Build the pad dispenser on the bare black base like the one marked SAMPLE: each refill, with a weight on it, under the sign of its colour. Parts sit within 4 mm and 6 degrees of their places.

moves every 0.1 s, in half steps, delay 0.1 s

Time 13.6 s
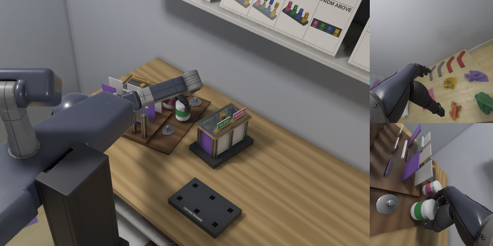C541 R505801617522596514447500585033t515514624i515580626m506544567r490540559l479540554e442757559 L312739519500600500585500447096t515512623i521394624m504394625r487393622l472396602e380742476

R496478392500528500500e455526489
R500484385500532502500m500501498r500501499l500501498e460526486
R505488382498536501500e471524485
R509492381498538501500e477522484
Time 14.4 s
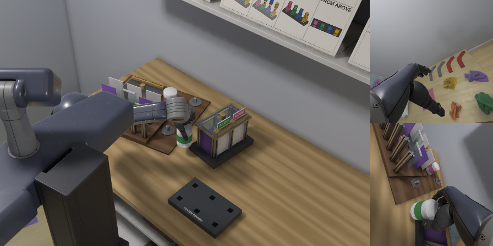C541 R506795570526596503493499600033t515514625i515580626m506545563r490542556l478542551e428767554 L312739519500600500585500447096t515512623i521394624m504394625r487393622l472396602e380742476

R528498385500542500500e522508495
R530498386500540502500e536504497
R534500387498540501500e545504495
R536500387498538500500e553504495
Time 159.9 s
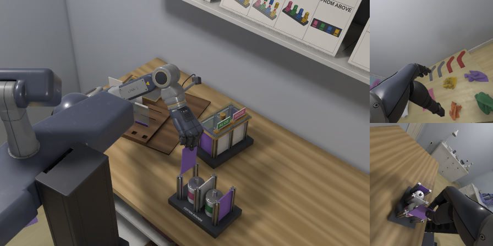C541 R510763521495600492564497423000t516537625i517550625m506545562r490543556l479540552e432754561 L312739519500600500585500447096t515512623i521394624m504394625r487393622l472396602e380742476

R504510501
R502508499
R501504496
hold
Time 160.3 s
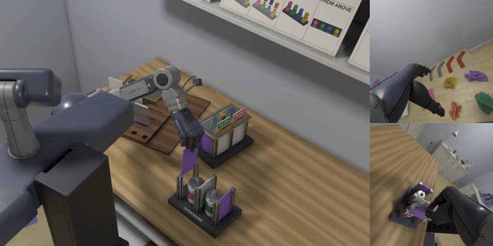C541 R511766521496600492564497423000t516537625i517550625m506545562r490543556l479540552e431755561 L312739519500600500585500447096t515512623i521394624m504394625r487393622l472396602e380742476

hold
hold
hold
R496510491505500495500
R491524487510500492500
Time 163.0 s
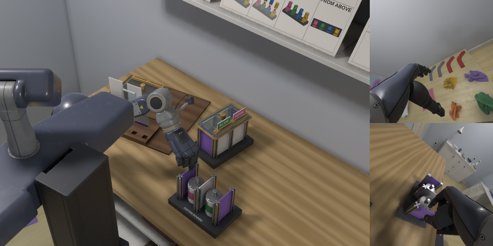C541 R508784521501600498566498425012t515526624i516562627m506544566r490541559l479540554e421768552 L312739519500600500585500447096t515512623i521394624m504394625r487393622l472396602e380742476

R454488594501446502500m500500502r500499505l500500502
R455502598501438502500m500500502r500500502e435504472
R458508597501436504500m500500502r500500502l500500502
R460512595503436505500m500500502
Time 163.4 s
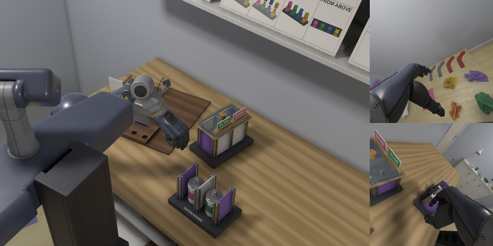C541 R499779539500600499588499452013t515527624i516566625m506544570r490540565l478539557e407768548 L312739519500600500585500447096t515512623i521394624m504394625r487393622l472396602e380742476

R461516591503434503500m500500502l501500502
R462516587501434502500m500500502
R460514587501436504500m500500502
R460514589501436504500m500500502
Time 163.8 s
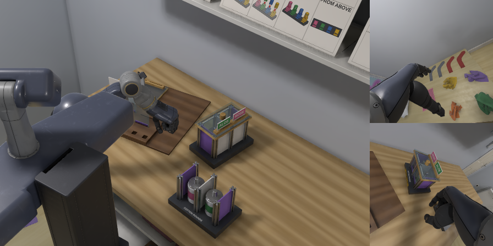C541 R489783562498600499600502505012t515528624i516566625m507543572r490540566l479539559e400770542 L312739519500600500585500447096t515512623i521394624m504394625r487393622l472396602e380742476

R458512588501434502500
R455510590500434502500
R452508593499436504500e500490510
R452508595499438504500e502484517
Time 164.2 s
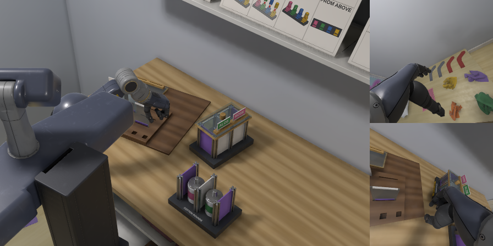C541 R479786582497600497585505552012t515528624i516566625m507543574r490540566l479539560e399770541 L312739519500600500585500447096t515512623i521394624m504394625r487393622l472396602e380742476

R453506589501446502500
R459504576501458502500
R467504558500470502500
R475506541500480500500
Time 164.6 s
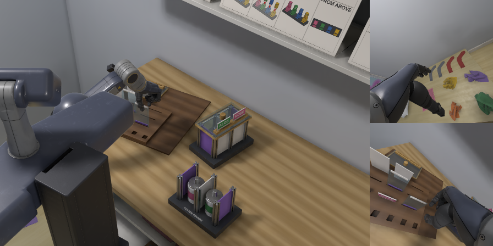C541 R469787602496600494557507582012t515528624i516566625m507543574r490540566l479539560e400767544 L312739519500600500585500447096t515512623i521394624m504394625r487393622l472396602e380742476

R484508525502488500500
R493508513502494500500
R497504503
hold
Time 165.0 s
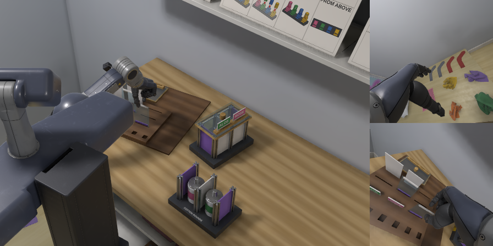C541 R465789609497600493548507587012t515528624i516566625m507543574r490540566l479539560e401767545 L312739519500600500585500447096t515512623i521394624m504394625r487393622l472396602e380742476

hold
hold
R500508498500498500500t500505500i500495500
R500520500
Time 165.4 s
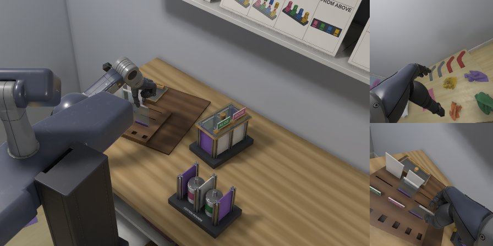C541 R464790609497600494548507588012t515528624i516566625m507543574r490540566l479539560e401767545 L312739519500600500585500447096t515512623i521394624m504394625r487393622l472396602e380742476

R500526500500500502500i500495500
R499524498t499504500i500495500
R501516496t499504500i500495500
R501506496t500504500i501495500
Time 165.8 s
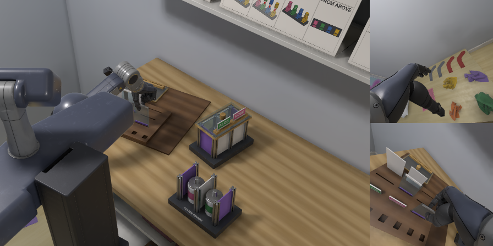C541 R464795609496600493547508588004t515533624i516560626m507543574r490540566l479539560e401769544 L312739519500600500585500447096t515512623i521394624m504394625r487393622l472396602e380742476

Rt500504500i500495500
R500498498t500504500i500495500
Rt500504500i501495500
Rt500505500
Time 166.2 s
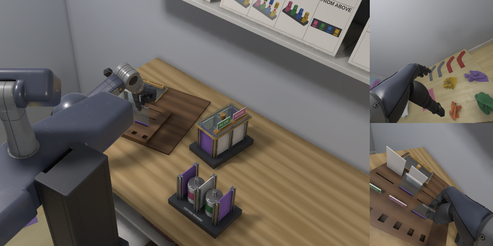C541 R464796609496600493547508588000t515538625i516554626m507543574r490540566l479539560e401770543 L312739519500600500585500447096t515512623i521394624m504394625r487393622l472396602e380742476

Rt501503499i501495498r500500499
Rt501507497i501491497m500500498r500500497l500500498
Rt501510496i502489496m500500497
Rm500500497r500500497l501500497
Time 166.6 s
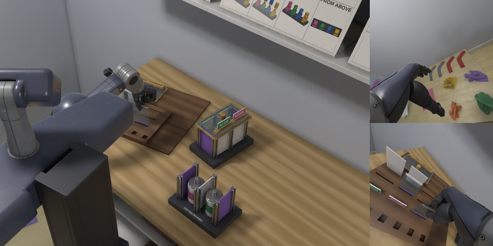C541 R464796609496600493547508588000t515539624i516553626m507544573r490540565l479539558e401770543 L312739519500600500585500447096t515512623i521394624m504394625r487393622l472396602e380742476

R501496496t501511496m500500497r500500497
R501480496m500500497r500500497l501501497
R501460496500502500500m500500497r500500497
R504434491500512498500e492466523
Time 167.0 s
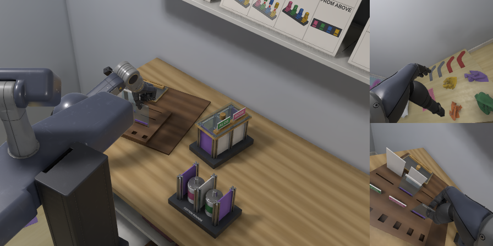C541 R464793609496600493548508588000t515539624i518552626m507544569r490540561l479540555e401769544 L312739519500600500585500447096t515512623i521394624m504394625r487393622l472396602e380742476

R511414482500524498500t501510497i501489496m500500497r500500497l500500498e489456526
R524408461500538498500e492458525
R539414435500552498500
R545432418500562498500t502510497m500500497r499501498l500501498
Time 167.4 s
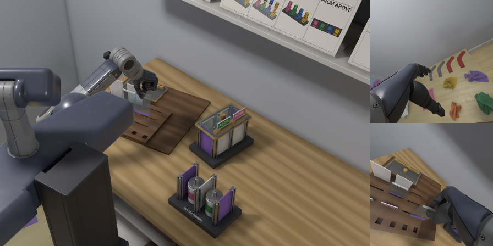C541 R467778605496600494562507578000t515539624i517552626m507544566r491540559l479540553e399761548 L312739519500600500585500447096t515512623i521394624m504394625r487393622l472396602e380742476

R548452413500566498500
R546468413499568498500
R544478414499570498500m500501499r500502499l500501499
R543484418497570497500
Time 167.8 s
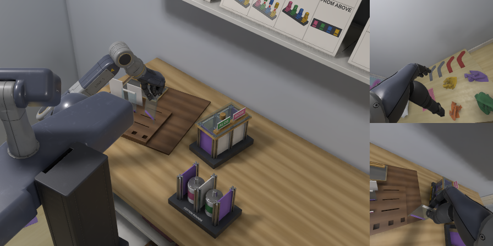C541 R478766586495600497594505534000t515540624i517552626m507544563r490541557l479541551e399758550 L312739519500600500585500447096t515512623i521394624m504394625r487393622l472396602e380742476

R541488419497570497500
R538488421497570497500
R538490423497570497500
R537492425497568497500e531490518
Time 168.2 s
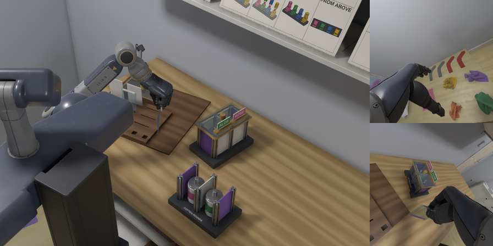C541 R486763569496600498598503482000t515540624i517552626m507545563r490542556l478542551e404758553 L312739519500600500585500447096t515512623i521394624m504394625r487393622l472396602e380742476

R535492426497568497500e525476523
R533492426496568499500e528466528
R533492426496568499500e534460529
R535492426496568499500e540452530
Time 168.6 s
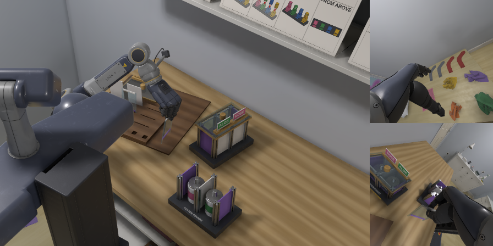C541 R494762553497600498577501436000t515540624i517552626m507545563r490542556l478542551e410754558 L312739519500600500585500447096t515512623i521394624m504394625r487393622l472396602e380742476

R535492426496568499500e548446530
R535492424496568501500e561442529
R535494424496568501500t503510497r500501500e574444525
R538494423496568499500e582442518
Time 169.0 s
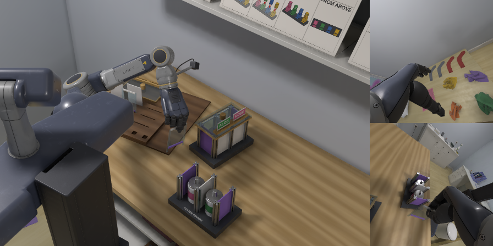C541 R501760537495600497534499406000t515540624i517552626m507545563r490542556l478542551e421742565 L312739519500600500585500447096t515512623i521394624m504394625r487393622l472396602e380742476

R538492421498570500500e590436512
R537492416498570501500e605444501
R540492415498568501500e616452488
R542492412498568501500e622452474
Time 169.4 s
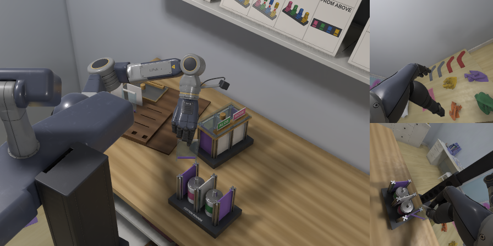C541 R510759520493600498482497402000t515540624i517552626m507545563r490543556l478542551e441729567 L312739519500600500585500447096t515512623i521394624m504394625r487393622l472396602e380742476

R544492406498566501500e628446457
R544496406498562501500e623446444
R542498412500554502500e608458436
R534502428500540500500e587480441
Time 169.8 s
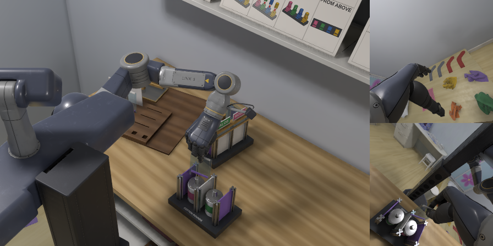C541 R519758501491600500439494421000t515539624i517552626m507545563r490543556l478542551e468718559 L312739519500600500585500447096t515512623i521394624m504394625r487393622l472396602e380742476

R525508449500528500500e561496453
R513514472500516500500
R505516489
R501512496
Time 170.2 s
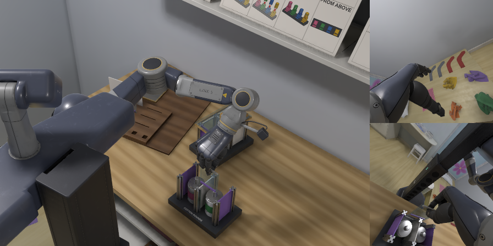C541 R524760492490600502425494434000t515539624i517552626m507545563r490543556l478542551e482715549 L312739518500600500585500447096t515512623i521394624m504394625r487393622l472396602e380742476

R501504496500500500500
hold
hold
R500498498t503510496i501490496l501499502
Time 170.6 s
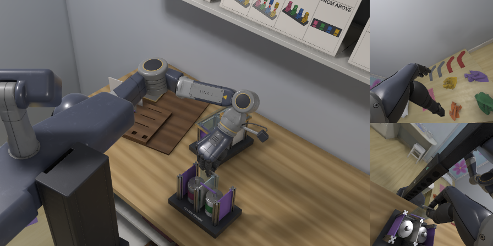C541 R524761492490600502425494434000t515539624i517552626m507545563r490543556l478542551e482716549 L312739519500600500585500447096t515512623i521394624m504394625r487393622l472396602e380742477

hold
hold
Rl501499501
hold
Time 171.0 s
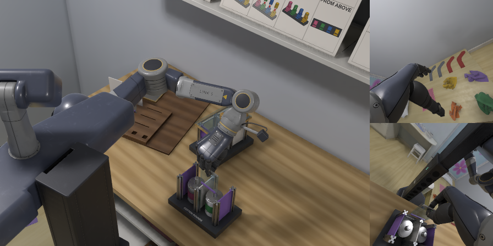C541 R524761492490600502425494434000t515540624i516552626m507545563r490543556l479540552e482716549 L312739519500600500585500447096t515512623i521394624m504394625r487393622l472396602e380742477

Rt503510497
hold
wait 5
R500502498
hold
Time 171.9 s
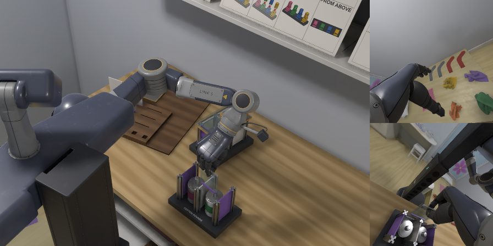C541 R524761492490600502425494434000t515539624i516552626m507545563r490543557l479540553e482716549 L312739519500600500585500447096t515512623i521394624m504394625r487393622l472396602e380742477

hold
R499498496
hold
hold
hold
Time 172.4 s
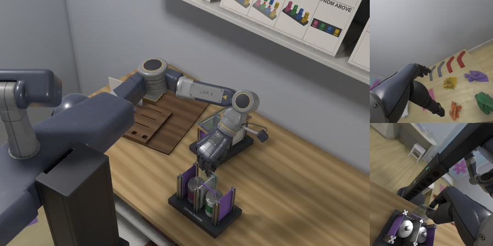C541 R524761492490600502425494434000t515539624i516552626m507545563r490543557l479540553e482717549 L312739519500600500585500447096t515512623i521394624m504394625r487393622l472396602e380742477

hold
R500502498497500503500
R502506499495500505500
R503506497495498505500
R501504496495498505500
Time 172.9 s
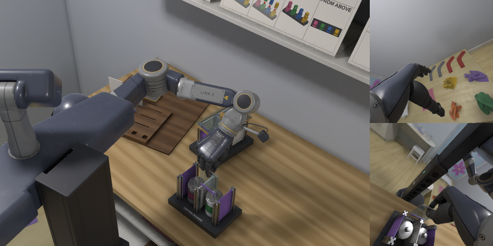C541 R524762492488599499425490434000t515539624i516552626m507545563r490543557l479540553e482718549 L312739519500600500585500447096t515512623i521394624m504394625r487393622l472396602e380742477

R501504496497500503500
R501506496
R504508493
R506510491
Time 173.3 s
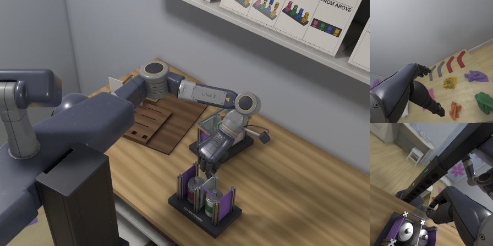C541 R524763492486599497426488434000t515539624i516552626m507545563r490543557l479540553e483720548 L312739519500600500585500447096t515512623i521394624m504394625r487393622l472396602e380742477

R504510493
R501510496
hold
hold
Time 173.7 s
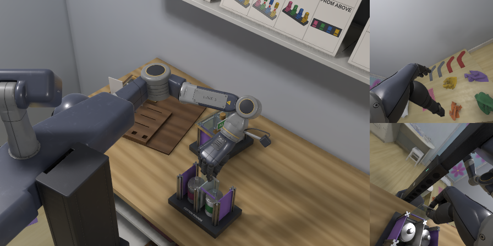C541 R525766491486599497426488434000t515539624i516552626m507545563r490543557l479540553e484721548 L312739518500600500585500447096t515512623i521394624m504394625r487393622l472396602e380742477

hold
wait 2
R495510503495500495500
R492524508490498491500e473516524
R490538508490498491500e474520522
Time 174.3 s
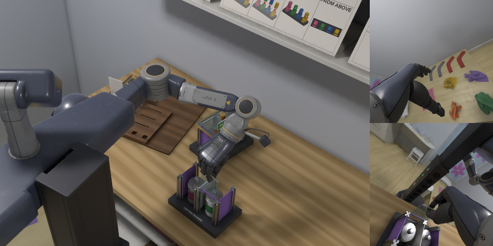C541 R525767491488599496426488434000t515539624i516552626m507545563r490543557l479540553e483722549 L312739518500600500585500447096t515512623i521394624m504394625r487393622l472396602e380742477

R492548506494500492500
R496562501
R500572498
R501570496e501530496
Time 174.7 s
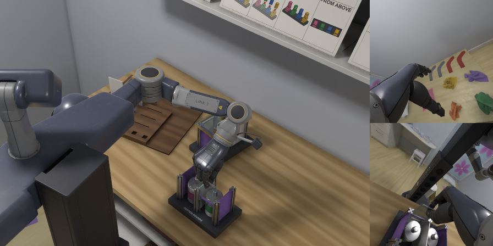C541 R523777493493599490425488434000t515539624i516552626m507545563r490543557l479540553e478728552 L312739519500600500585500447096t515512623i521394624m504394625r487393622l472396602e380742477

R501558496
R500540498
R500526498
R500512498
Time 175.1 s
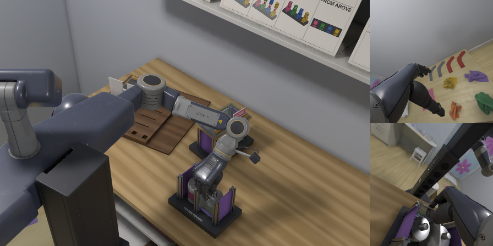C541 R523790493493599490425488434000t515539624i516552626m507545563r490543557l479540553e478734551 L312739519500600500585500447096t515512623i521394624m504394625r487393622l472396602e380742477

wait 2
R500502498t502505498i501495498
Rt500501500i500499500
Rt500498500i500501500
R500500498t500497500i500502500
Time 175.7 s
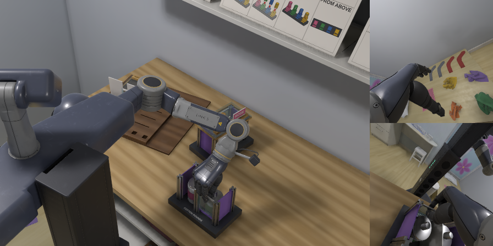C541 R523792493493599490425488434000t515539624i516554626m507545563r490543557l479540553e478735551 L312739519500600500585500447096t515512623i521394624m504394625r487393622l472396602e380742476

R500486498t500496500i500503500
R500468500500498500500t500492500i499510499m500500502r500499502l500500502
R494450509500492500500t500491500i499511499m500497504e484472517
R486440523500484500500i499509500m500499507r500497504l500500504
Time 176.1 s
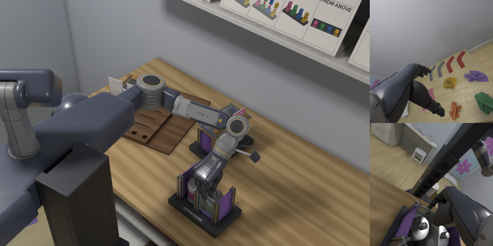C541 R523789493493599490426488434001t515534624i516557626m507545563r490543557l479540553e478734552 L312739519500600500585500447096t515512623i521394624m504394625r487393622l472396602e380742476

R472446555500470500500t500497500m500500504r500497504
R461460583502456500500m500500503r500498504l500500503e397486557
R455474600502444500500m500500502r500499503e373488555
R452486602500438500500l500500502e361492544
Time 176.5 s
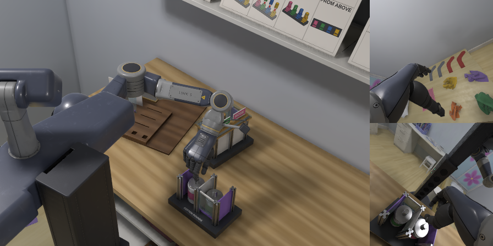C541 R516777507496599490446489416012t515528624i515566626m507543569r490540562l479540557e463729561 L312739519500600500585500447096t515512623i521394624m504394625r487393622l472396602e380742476

R453494598500436500500m500500502r500500502
R456498596502436500500m500500502
R459502593502434500500m499500502l500499501e372502499
R460506589502434500500m499500502r500501501e379500489
